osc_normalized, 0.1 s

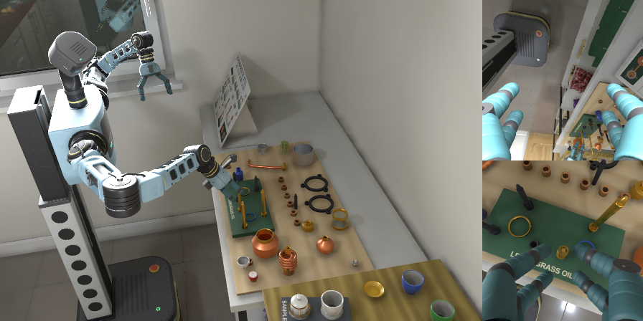R 507 -263 116, 49 10 -87, 27 -96 4, 23, tips 19 -20 131, 19 20 131, -19 19 131, -19 -19 131. L 307 299 258, 5 -34 -94, 99 16 0, 99, tips 19 58 131, 19 -57 131, -19 -57 131, -19 57 131. Base. Camera 329 -1493 1110, 14 81 -57, 97 -22 -8

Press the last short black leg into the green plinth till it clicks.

[-0.001, 0.004, 0.102, 0.000, 0.000, 0.000, 0.59, 0.000, 0.000, 0.000, 0.000, 0.000, 0.000, 0.000, 0.000, 0.000, 0.000, 0.000, 0.000, 0.000, 0.000, 0.000, 0.000, 0.000, 0.000, -0.78, 0.000, 0.000, 0.000, 0.000, 0.000, 0.000, 0.000, 0.000, 0.000, 0.000, 0.000, 0.000, 0.000, 0.000, 0.000]
